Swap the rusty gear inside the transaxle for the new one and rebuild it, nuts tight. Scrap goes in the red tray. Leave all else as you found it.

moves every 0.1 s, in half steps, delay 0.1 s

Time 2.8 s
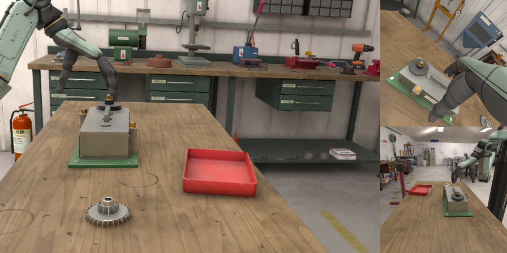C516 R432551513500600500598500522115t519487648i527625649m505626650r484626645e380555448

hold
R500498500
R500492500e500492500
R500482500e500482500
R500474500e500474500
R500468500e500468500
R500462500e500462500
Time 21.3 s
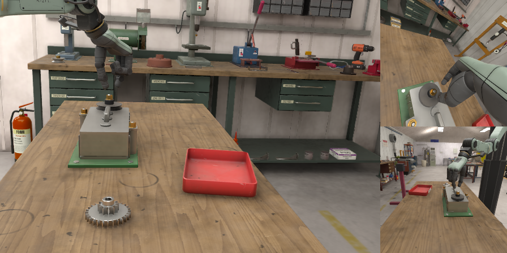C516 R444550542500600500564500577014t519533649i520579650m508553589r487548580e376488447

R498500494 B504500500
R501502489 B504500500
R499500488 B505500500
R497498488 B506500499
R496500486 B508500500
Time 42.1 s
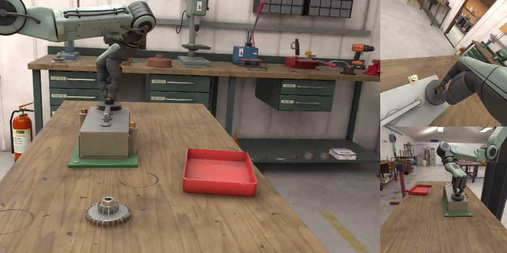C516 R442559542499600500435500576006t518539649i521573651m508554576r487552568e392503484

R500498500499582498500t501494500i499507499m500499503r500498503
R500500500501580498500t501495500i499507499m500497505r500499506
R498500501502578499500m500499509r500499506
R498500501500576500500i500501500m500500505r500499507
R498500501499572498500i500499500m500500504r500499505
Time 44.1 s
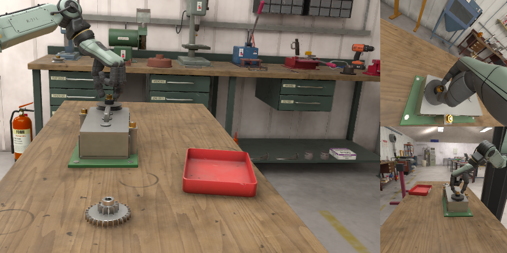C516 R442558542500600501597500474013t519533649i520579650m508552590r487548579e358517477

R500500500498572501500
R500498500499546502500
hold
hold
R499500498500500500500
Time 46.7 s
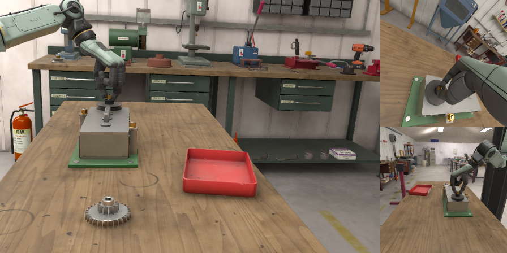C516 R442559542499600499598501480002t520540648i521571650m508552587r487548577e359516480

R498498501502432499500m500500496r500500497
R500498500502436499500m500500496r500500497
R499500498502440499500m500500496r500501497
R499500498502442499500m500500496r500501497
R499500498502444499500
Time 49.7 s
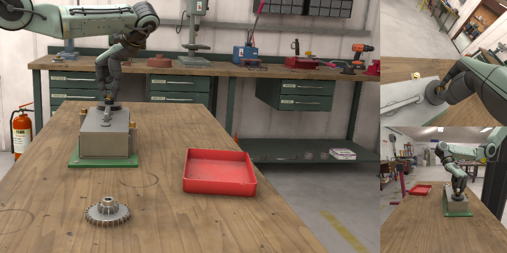C516 R442558542500600500423499563006t519539648i521573650m508554576r487552568e395500486

R500500500500576500500t500496500i499504500
R498500499500582500500i499504500
R498500499500582500500
R498500501499580498500m500498504r500498504
R500500500499576498500i500501500m500499504r500499506
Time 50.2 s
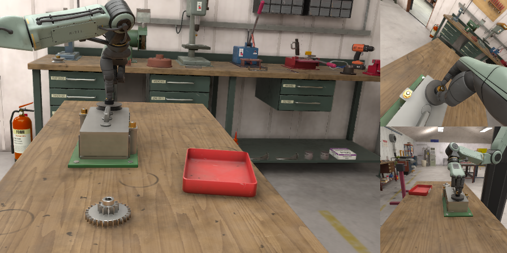C516 R442558542499600500484500599012t519535648i521577650m508554576r487552568e379511476

R500502500501572498500t501499500m500499508r500499506
R500502500501570498500t500499500i500501500r500499506
R498500501500566500500r500498505
R498500501500562500500m500500503r500498504
R501500502499560498500m500500503r500499503
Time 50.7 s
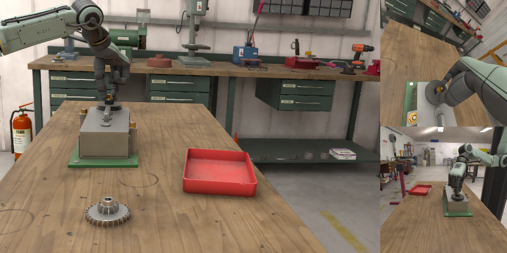C516 R442558542499600500548500588012t519534648i521579650m508553585r487549578e362517469

R500502500499558498500
R500502500499556498500m500500503
R498500501498556499500
R498500501498556501500
R501500502500556500500
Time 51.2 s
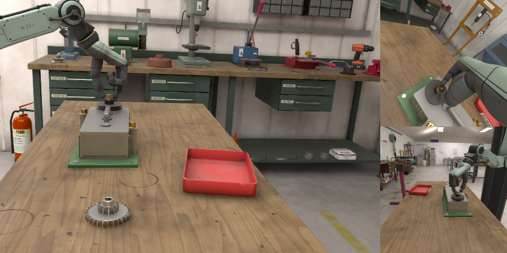C516 R442558542500600500587500549012t519534648i521579650m508552589r487548580e354519468

R501500502500558500500
R500500500498560501500
R500500500498564501500
R501500502500568500500
R501500502500570500500
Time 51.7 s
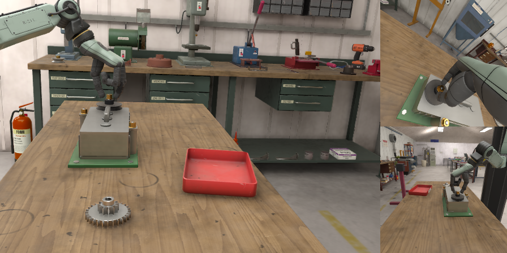C516 R442558542500600501600500494012t519534648i521579650m508552589r487548580e356518474

R501500502498574501500
R500500500499578502500
R498500501499560502500
R500500500498528501500
hold
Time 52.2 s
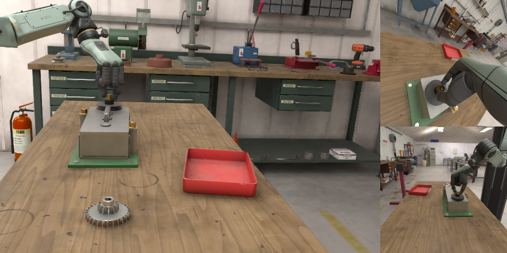C516 R442558542501600501578500437012t519534648i521579650m508552589r487548580e364513488

hold
hold
R501500502499498502500t500503500i500497500
R501500502499496502500t500504500i500494500
R500500500500494500500i500494500
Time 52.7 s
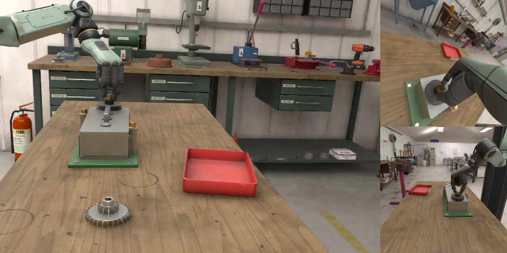C516 R442558542500600500578500437010t519536648i521577650m508552589r487548580e365512489

R498500499500492500500t500503500
R498498499500490500500t500503500i501496500
R500500500500482500500t500503500i500499500
R500502500502458499500t500504500i500501500
R500500500502434499500t500502499i500496499
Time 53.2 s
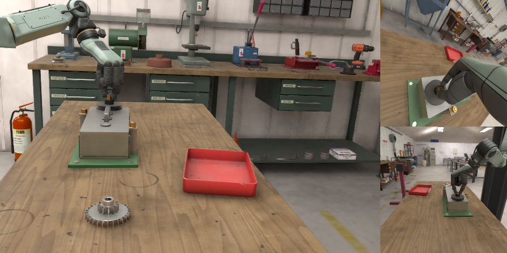C516 R442558542499600500586500449004t519540649i521573650m508552589r487548580e364513487

R499500498500426500500t501506498i502490497m500500498r500501497
R499500498500428500500t501510497i502486496m500500496r500500496
R500500500502430499500t501511497i502486496
R500500500502434499500i502487496m500500496r500500497
R498500499502438499500i502488496m500500496r500500497
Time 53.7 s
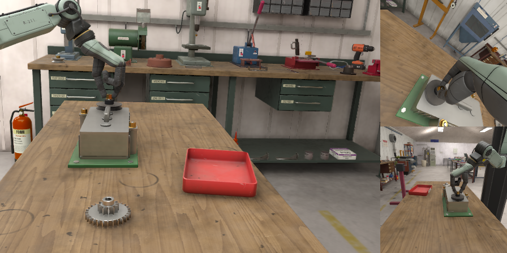C516 R442558542499600499599501513002t519541648i521571650m508552586r487548576e356518473

R498500499502440499500m500500496r500500497
R499500498502442499500m500500496r500500497
R499500498502444499500m500500496r500501497
R500500500500444500500
R500500500501444502500m500500497r500501497
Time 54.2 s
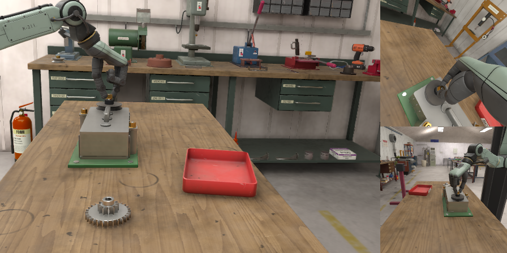C516 R442558542500600500577500564002t519541648i521571650m508553579r487549571e355519468

R499500498501442502500
R499500498502440501500m500501498r500501498
R500500500501436502500
R500500500500432500500m500501499r499502499
R500500500500428500500
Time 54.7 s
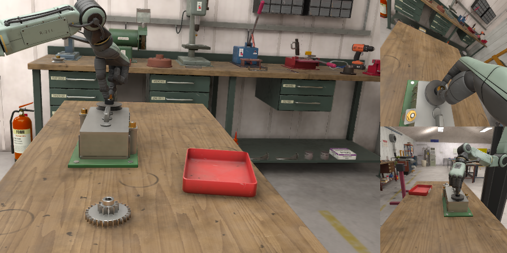C516 R442558542500600500530500596003t519541648i521571650m508554576r487551568e363517470

R499500498501426502500
R500500500501422502500
R500500500500420500500
R500500500498418501500
R500500500498420501500
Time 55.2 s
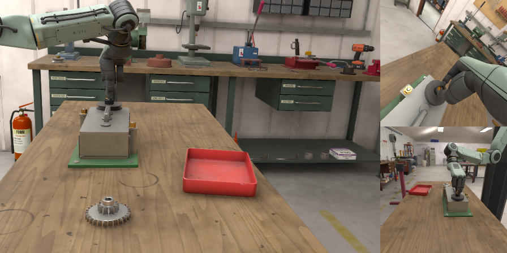C516 R442558542501600501458500591003t519541648i521571650m509554576r486552568e381510477

R500496500499438502500
R500494500499460502500
R500494500498480501500
hold
R500494500500500500500
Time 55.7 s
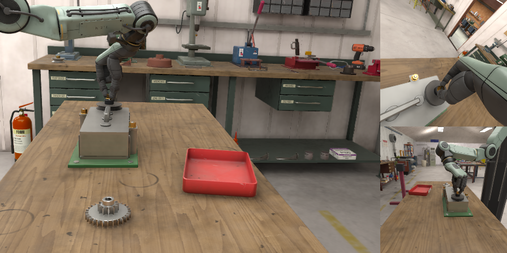C516 R442558542499600500425500566003t519540648i521571650m509554576r486552568e393502485

hold
R500496500t501509497i501492497
R500498500500504500500t500503499i500497499
R500500500500508500500t500499500i500501500
R500502500500516500500
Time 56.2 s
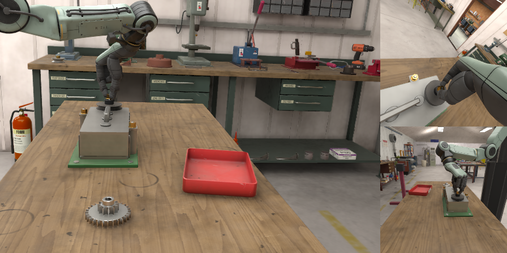C516 R442558542499600500426499567004t519540648i521571650m509554576r486552568e393502485

R499502498500526500500t500499500i500501500
R499502498500548500500t500499500i500501500
R500500500500570500500t500497500i499503500
R498500499499580498500t500496500i499506500m500499503r500499503
R498500499499580498500t500496500i499506500m500498505r500499506
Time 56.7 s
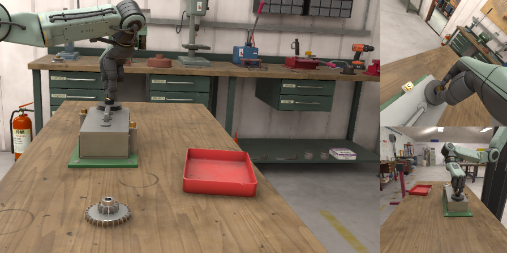C516 R443558542499600500462500593008t519537648i521575650m509554576r486552568e385508479

R498502501500578500500i499503500m500499509r500499506
R498502501500576500500r501499506
R498502501499572498500i500499500m499501505r501498505
R500500500499568498500m499500503r500498505
R498500501499564498500m500500503r500499503
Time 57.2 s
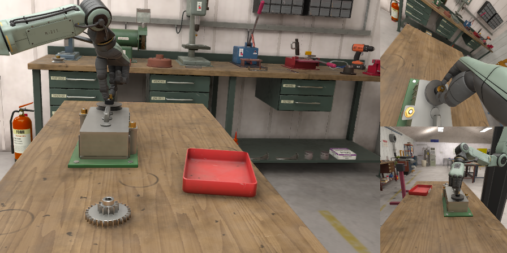C516 R442558542499600500532500595013t519534648i520579650m508553586r487549577e366516470

R498502501499560498500m500500503
R500502500499558498500
R500500500500556500500
R498500501500556500500m500500501
R500502500499556498500
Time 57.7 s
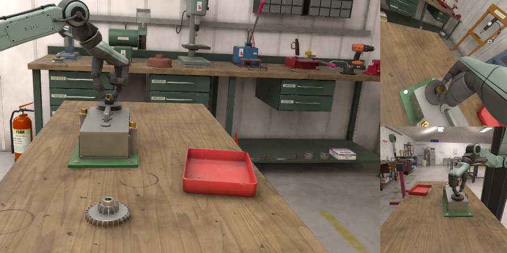C516 R442558542499600501581501558013t519534648i520579650m508552589r487549579e355519468

R501500502498556499500
R499500502498556501500
R501500502500560500500
R500500500500562500500
R500500500498566501500
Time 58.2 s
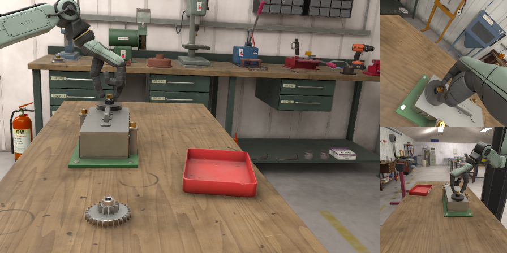C516 R442558542500600501599500512013t519534648i520579650m508552589r487549579e355518471

R500500500498570501500
R501500502498572501500
R499502502499574502500
R498502501499578502500
R500500500498574501500
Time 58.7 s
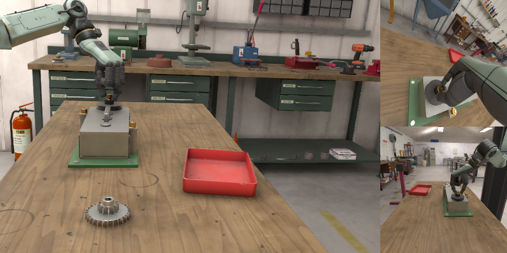C516 R442558542500600501585501447013t519534648i520579650m508552589r487549579e362514484

R500498500498546501500
R500500500499516502500
hold
hold
R498498501500498500500t500501500i500498500
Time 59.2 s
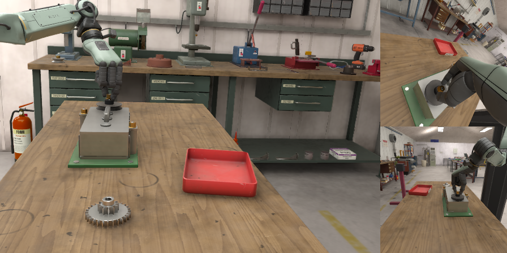C516 R442558542500600500566500425013t519534648i520579650m508552589r487549579e368510493

R501498502500496500500t500504500i500495500
R500500500500494500500i501495500
R500500500500492500500t500504500i500494500
R500500500500488500500t500504500i500495500
R500500500500482500500i500496500
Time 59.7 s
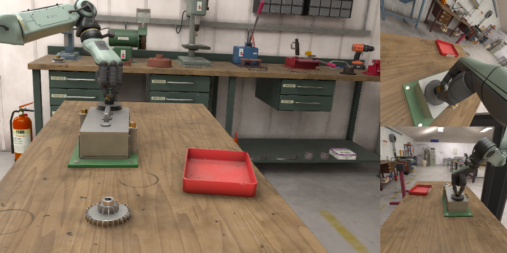C516 R442558542500600500570500429005t519538648i521573651m508552590r487549579e367510492

R498500499501456502500t500504500i500500499
R498500501501430502500t500502499i501495498
R499500498502420499500t501506498i502489497m500500497r500500498
R499500498501420498500t501510497i502484496m500499496r500500496
R498500501501424498500t501511497
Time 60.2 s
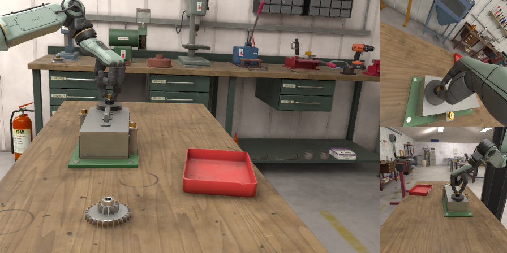C516 R442558542499600500597501475003t520540648i521571650m508553588r487549578e360515481

R498500501502428499500m500500496r500500497
R498500501502432499500m500500496r500500497
R498500499502436499500m500500496r500500497
R498500499502438501500m500500496r500501497
R498502499502440501500m500500496r500501497
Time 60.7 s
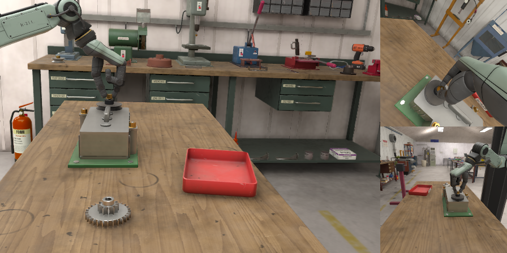C516 R442558542500600499592500539002t519541648i521571651m508552582r487549573e354519470

R499500498502440499500
R500500500500440500500m500500497r500501497
R498502501501440502500
R498502499501438502500m500501498r500501498
R499500498501434502500
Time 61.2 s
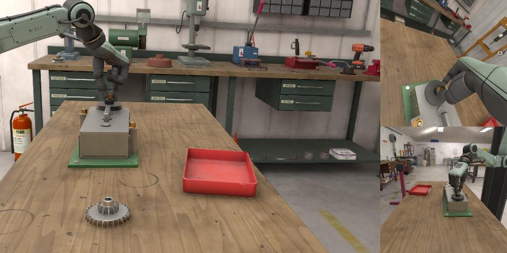C516 R442558542500600500556500583002t519541648i521571651m508552577r487551569e358518468

R499500498501432502500
R499502498501428502500
R499502498501422502500
R500500500500418500500
R500500500500416500500
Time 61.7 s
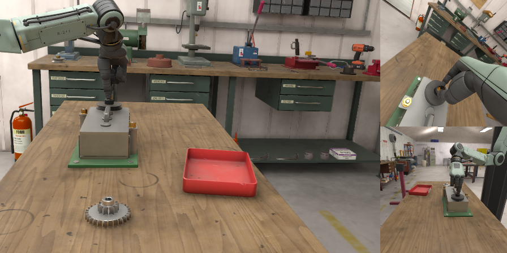C516 R442558542500600501490499600002t519541648i521571651m508553577r487551568e372514473

R500502500498414501500
R500500500499418502500
R500498500499436502500
R500496500498460501500
R499494498500480500500
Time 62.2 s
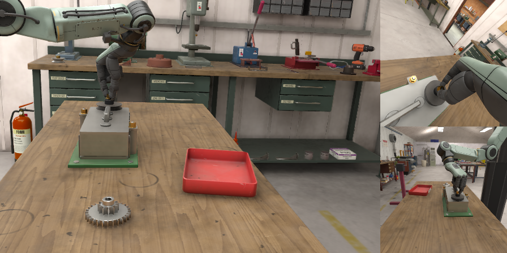C516 R442558542499600500428499570003t519540648i521570651m508553577r487551568e391503483

R499496498500494500500
hold
hold
R500500500500504500500t502509498i501490497m500501499r500501499
R500502500500508500500t501503499i501497499m500500499r500501500
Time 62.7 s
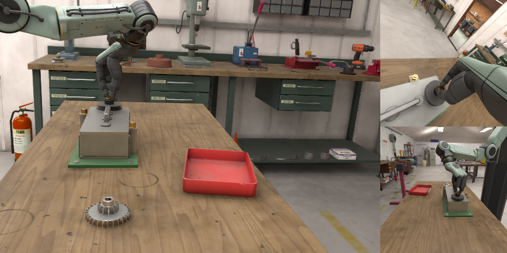C516 R442558542499600500425499566003t519540648i521570651m508553576r487551568e393502485

R499502498500516500500t500499500i500501500m500499500r500499500
R499502498500526500500m500499501r500499501
R500502500500548500500t500499500i500501500
R500500500499570498500t500499500
R499500498499580498500t500497500i499503500
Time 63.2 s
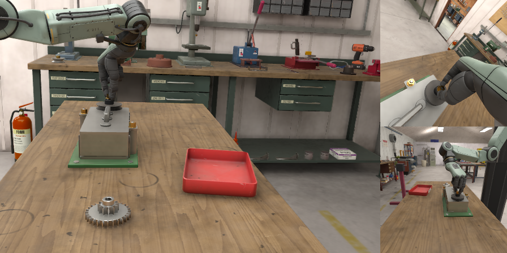C516 R442558542499600500448500586005t519538649i521573651m508553577r487551568e388506481

R498500499500580500500t501494500i499508499m500500502r500499503
R498500501500578500500i499508499m500497505r500499506
R501500502500574500500t501497500i499505499m500499508r500498508
R501500502499570498500t500501500i499500500m500500505r500499507
R500500500499568498500t500501500i500498500m500500504r500499505
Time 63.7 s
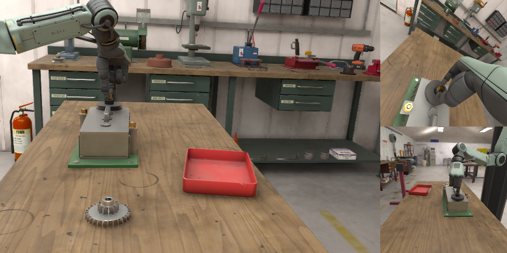C516 R442558542499600500519500598014t519533649i520581650m508551583r487549575e369515472

R498500501499564498500m500500503r500500503
R498502501499562498500
R498502501500558500500m500500503
R500502500500556500500m499501502
R500500500499556498500m499501502
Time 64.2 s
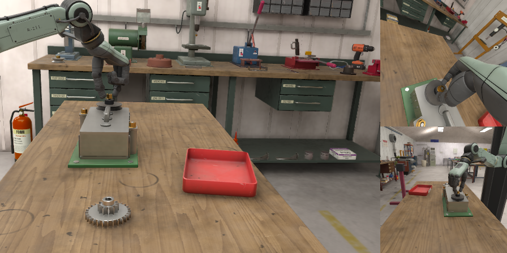C516 R442558542499600500571501571012t519534649i520579650m508551587r487549579e357518468

R498500501499556498500
R499500502500556500500m500501501
R501500502498556501500m500501501
R501500502498558501500
R500502500500562500500
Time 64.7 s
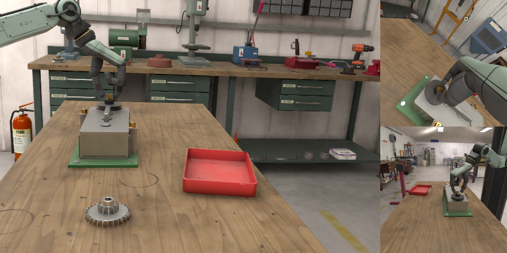C516 R442558542499600500597500524013t519534649i520579650m508552589r487549579e354519470

R500502500500566500500
R501500502498570501500
R499500502498574501500
R499500502498576501500
R500500500499578502500
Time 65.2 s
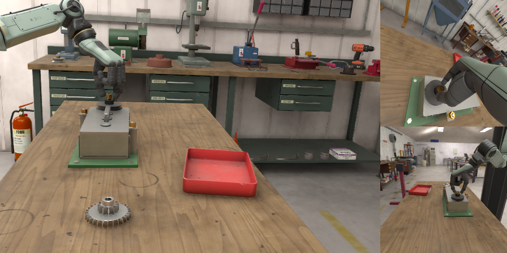C516 R442558542500600501591500459013t519534649i520579650m508553589r487549579e360516481

R500500500499574502500
R500500500499546502500
hold
hold
hold
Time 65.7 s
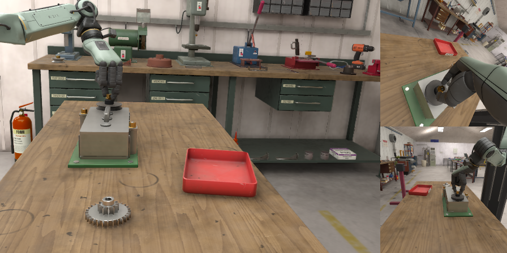C516 R442558542500600500566500425013t519534649i520579650m508553589r487549579e368510493

hold
R501500502500498500500t500501500i500499500
R501500502500496500500t500504500i500495500
R500500500500494500500i501492500
R500498500500494500500t500504500i501495500
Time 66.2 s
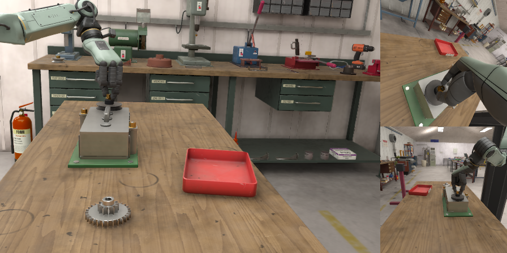C516 R442558542500600500568500427010t520536649i521577650m508553589r487549579e368510493

R500498500500490500500t500504500i501495500
R500500500500480500500t500504500i500499500
R498502501500454500500t500504500
R498500501500430500500t500502499i500496499
R499500498502422499500t500506498i501490497m500500497r500500498
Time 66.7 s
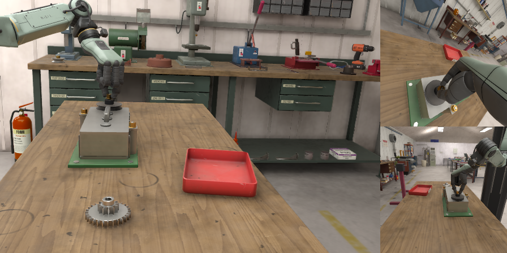C516 R442558542499600500585500448004t520540649i521574651m508553590r487549579e364513488

R499500498502422499500t501510497i503485496m500500496r500500496
R499500498502424499500t501511497i502486496
R499500498502428499500t501512497m500500496r500500497
R498500501502432499500m500500496r500500497
R498500499502434499500m500500496r500500497
